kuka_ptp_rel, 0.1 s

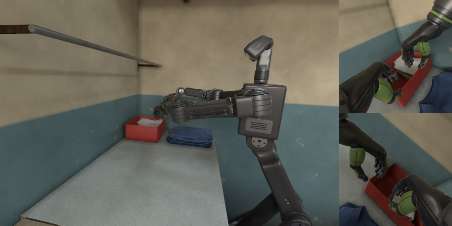R joints 79 44 -73 74 84 -53 1, 645 -221 202, 5 13 -99, 88 46 10, 22, tips 15 28 124, 21 65 125, 4 65 126, -12 66 122, -28 68 110. L joints 78 7 -80 72 43 -49 65, 625 -127 198, 14 -38 -92, -94 23 -24, 27, tips 15 -26 124, 21 -68 125, 4 -68 125, -12 -68 122, -27 -70 110. Torso joints 479. Base. Camera 105 960 487, 38 -90 -21, -92 -40 4

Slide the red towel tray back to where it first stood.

R: PTP_REL {A1 0.15, A2 -0.04, A3 -0.06, A4 0.41, A5 -0.28, A6 -0.12, A7 0.58}
R: GRIP(24.8)
R: SET_thumb({thumb_x 0.0, thumb_y -3.1, thumb_z 0.5})
R: SET_index({index_x 0.0, index_y 2.4, index_z -0.1})
R: SET_middle({middle_x 0.0, middle_y 3.5, middle_z 0.0})
R: SET_ring({ring_x 0.0, ring_y 3.5, ring_z 0.0})
R: SET_little({little_x 0.0, little_y 3.5, little_z 0.0})
L: PTP_REL {A1 0.03, A2 0.57, A3 0.11, A4 0.97, A5 -0.27, A6 -0.57, A7 0.52}
L: GRIP(29.9)
L: SET_thumb({thumb_x 0.0, thumb_y 3.5, thumb_z 0.0})
L: SET_index({index_x 0.0, index_y -3.5, index_z 0.0})
L: SET_middle({middle_x 0.0, middle_y -4.3, middle_z -0.1})
L: SET_ring({ring_x 0.0, ring_y -3.5, ring_z 0.0})
L: SET_little({little_x 0.1, little_y -3.4, little_z 0.0})
